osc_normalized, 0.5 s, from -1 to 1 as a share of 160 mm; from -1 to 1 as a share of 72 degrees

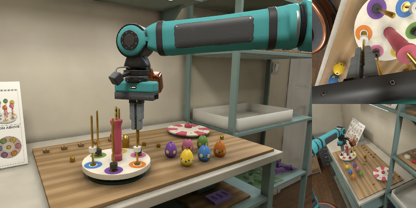R 355 497 162, 0 -1 -100, 51 86 0, 5. Base. Camera -261 583 318, 96 -22 -16, -22 -98 1

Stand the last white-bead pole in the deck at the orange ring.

[0.000, 0.005, 0.010, 0.001, 0.001, -0.007, 0.35, 0.000, 0.000, 0.000]
